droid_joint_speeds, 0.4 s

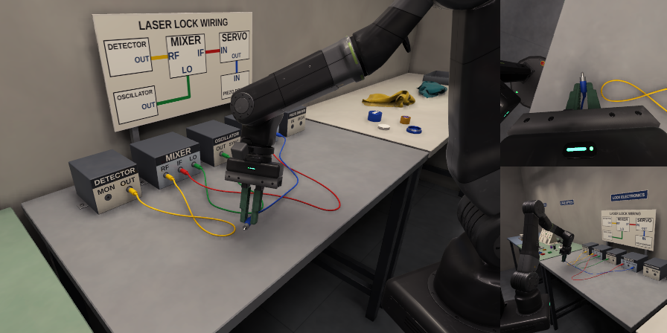R joints -55 30 88 23 62 -95, 314 390 64, -26 22 -94, 65 76 0, 12. Torso joints 382. Base. Camera -213 598 462, 83 -33 -44, -37 -93 0

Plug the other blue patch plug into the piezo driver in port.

[0.56, -0.13, 0.05, -0.01, -0.01, 0.27, 1.00, 0.000, 0.000, 0.000, 0.000]
